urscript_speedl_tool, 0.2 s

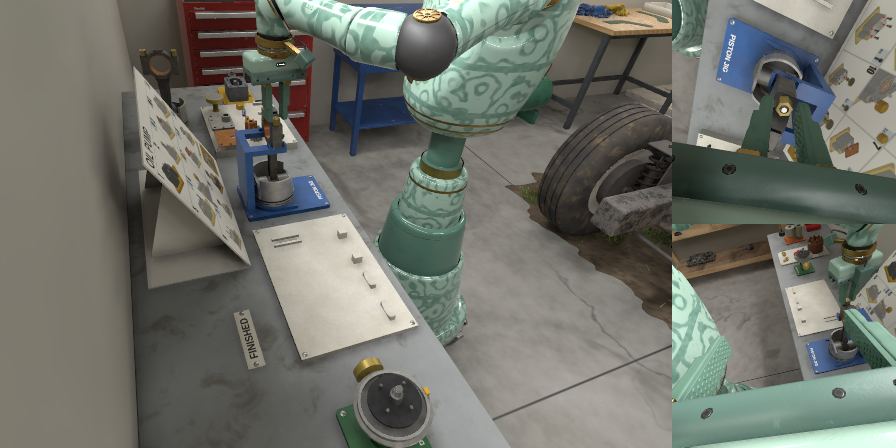R -5 161 1114, 25 40 -88, -95 -6 -30, 110. L -92 380 810, 0 100 0, -85 0 -52, 21. Base. Camera 612, 5 63 78, 100 -8 0

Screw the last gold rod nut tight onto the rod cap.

speedl(in_tool([0.000, 0.000, 0.000, 0.00, 0.00, 0.00]), a=5) # right
rq_move(0) # right
speedl(in_tool([0.003, 0.000, 0.002, 0.00, -0.01, -1.90]), a=5) # left
rq_move(206) # left
set_base([0.000, 0.000, 0.00])
